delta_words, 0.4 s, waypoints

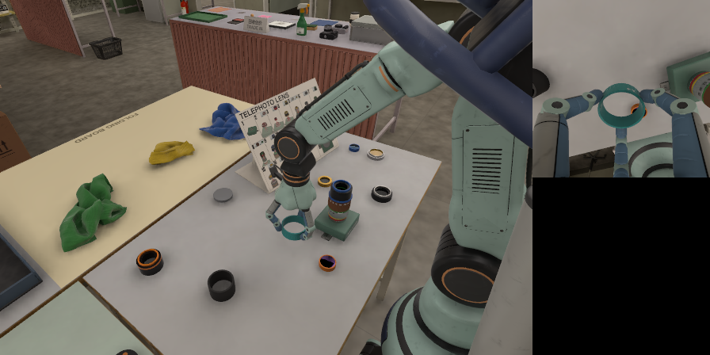R 49 596 559, -1 100 0, 100 1 4, 58, tips 0 -37 146, 32 19 146, -32 18 146. Base. Camera 701, -2 62 79, 100 4 0

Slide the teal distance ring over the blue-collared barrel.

R right 83 up 84 away 63 ccw 7 close 14t500514496i481488493m519489493
